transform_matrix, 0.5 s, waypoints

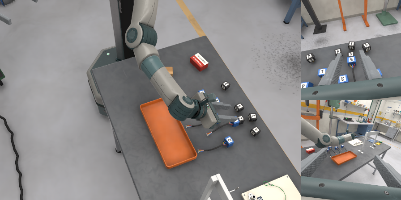R 594 -56 429, 6 97 -22, 100 -4 8, 128. L 508 723 115, -54 62 -57, 75 66 1, 46. Camera 1205 690 1181, -50 -22 -84, -40 92 0
right matrix: -0.073 0.995 0.062 0.594 0.222 -0.044 0.974 -0.056 0.972 0.085 -0.217 0.429; gripper: 0.128
left matrix: -0.378 0.750 -0.543 0.508 0.420 0.661 0.621 0.723 0.825 0.007 -0.565 0.115; gripper: 0.046

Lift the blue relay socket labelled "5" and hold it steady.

right matrix: -0.074 0.995 0.062 0.594 0.221 -0.044 0.974 -0.056 0.972 0.086 -0.217 0.429
left matrix: -0.395 0.733 -0.553 0.502 0.423 0.680 0.599 0.722 0.815 0.003 -0.579 0.096
